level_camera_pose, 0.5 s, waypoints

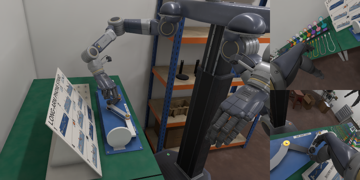R -99 506 845, 0 100 0, 79 0 -61, 36, tips 15 22 124, 24 72 125, 6 72 125, -10 40 66, -22 39 59. L 270 334 421, 0 100 0, 87 0 50, 96, tips 15 12 123, 21 -106 124, 4 -106 125, -13 -107 122, -28 -104 102. Base. Camera 613, 3 47 88, 100 -6 0
R475627461500600500579500439036t500500500i500500500m500500500r500500500l500500500 L568583355500600500587500550096t500500500i500500500m500500500r500500500l500500500 B500500500

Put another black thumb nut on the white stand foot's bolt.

R462619478500600501545500411039t500498500i500501500m500502500
